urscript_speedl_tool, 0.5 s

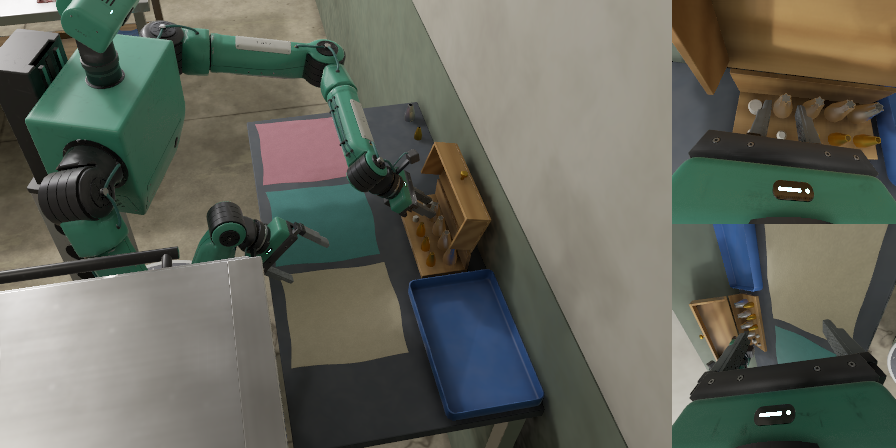R -70 1134 890, 71 69 12, -65 71 -25, 110. L 221 1210 1116, 74 66 10, 11 2 -99, 35. Base. Camera 2126, 0 75 66, 100 0 0

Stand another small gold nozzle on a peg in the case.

speedl(in_tool([0.000, 0.000, 0.000, 0.00, 0.00, 0.00]), a=5) # right
rq_move(0) # right
speedl(in_tool([-0.044, -0.103, -0.135, 0.00, 0.00, 0.00]), a=5) # left
rq_move(164) # left
set_base([0.000, 0.000, 0.000])
